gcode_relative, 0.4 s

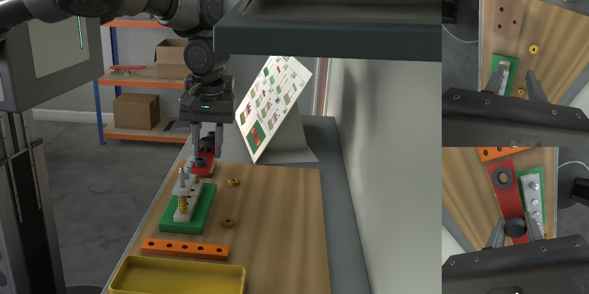R 547 -98 180, -1 0 -100, -98 -18 1, 35. L 498 47 180, 0 0 -100, 98 19 0, 42. Base. Camera 873 -951 588, -30 87 -40, 94 33 1

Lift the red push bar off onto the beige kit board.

T1 G91 G1 X80.8 Y-32.5 Z-63.1 A0.0 B0.0 C0.0 S27.2
T2 G91 G1 X-1.8 Y-82.4 Z-18.7 A0.0 B0.0 C0.0 S49.7
